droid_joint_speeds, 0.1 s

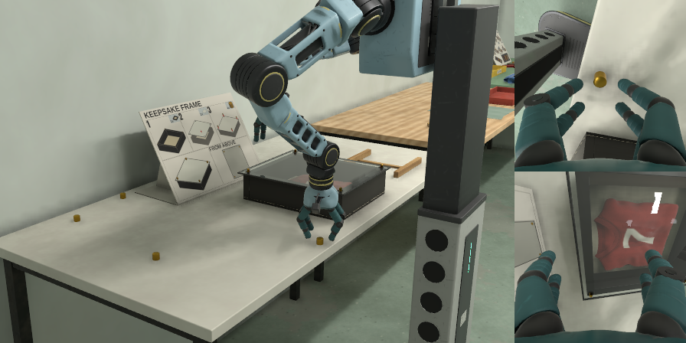R joints 65 20 -87 68 78 -82 -132, 489 -98 972, -16 0 -99, -99 0 16, 112, tips 18 -66 131, 19 66 131, -19 66 131, -19 -66 131. L joints 42 58 -124 119 9 -45 -57, 162 192 829, 6 -17 -98, 94 34 0, 44, tips 19 30 131, 19 -30 131, -19 -30 131, -19 30 131. Torso joints 893. Base. Camera -553 1505 1446, 55 -78 -30, -82 -57 0

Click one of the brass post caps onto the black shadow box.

[0.00, 0.00, 0.00, 0.00, 0.00, 0.00, 0.00, 0.00, 0.000, 0.000, 0.000, 0.000, 0.000, 0.000, 0.000, 0.000, 0.000, 0.000, 0.000, 0.000, -0.03, -0.03, 0.01, -0.05, -0.01, 0.02, 0.02, 0.60, 0.000, 0.000, 0.000, 0.000, 0.000, 0.000, 0.000, 0.000, 0.000, 0.000, 0.000, 0.000, 0.000, 0.000, 0.000, 0.00]
